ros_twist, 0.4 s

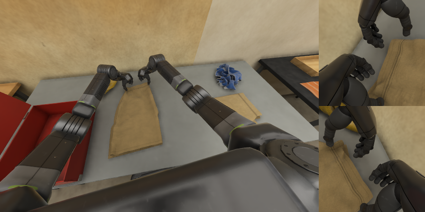R 664 -63 56, 0 0 -100, 80 60 0, 52, tips 15 13 124, 21 80 125, 4 81 125, -13 81 122, -28 83 109. L 654 57 48, 0 0 -100, -84 55 0, 53, tips 15 -13 125, 21 -80 125, 4 -81 125, -12 -81 122, -28 -83 110. Base. Head -14 54. Camera 76 -18 595, 54 -14 -83, -25 -97 1

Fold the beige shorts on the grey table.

right_twist: {linear: {x: 0.000, y: 0.000, z: 0.000}, angular: {x: 0.00, y: 0.00, z: 0.00}}
right_gripper: {position: 0.052}
right_thumb: {thumb_x: 0.000, thumb_y: 0.000, thumb_z: 0.000}
right_index: {index_x: 0.000, index_y: 0.000, index_z: 0.000}
right_middle: {middle_x: 0.000, middle_y: 0.000, middle_z: 0.000}
right_ring: {ring_x: 0.000, ring_y: 0.000, ring_z: 0.000}
right_little: {little_x: 0.000, little_y: 0.000, little_z: 0.000}
left_twist: {linear: {x: -0.001, y: 0.000, z: 0.013}, angular: {x: 0.00, y: 0.00, z: 0.00}}
left_gripper: {position: 0.053}
left_thumb: {thumb_x: 0.000, thumb_y: 0.000, thumb_z: 0.000}
left_index: {index_x: 0.000, index_y: 0.000, index_z: 0.000}
left_middle: {middle_x: 0.000, middle_y: 0.000, middle_z: 0.000}
left_ring: {ring_x: 0.000, ring_y: 0.000, ring_z: 0.000}
left_little: {little_x: 0.000, little_y: 0.000, little_z: 0.000}
cmd_vel: {linear: {x: 0.000, y: 0.000}, angular: {z: 0.000}}
head: {pan: 0.00, tilt: 0.00}
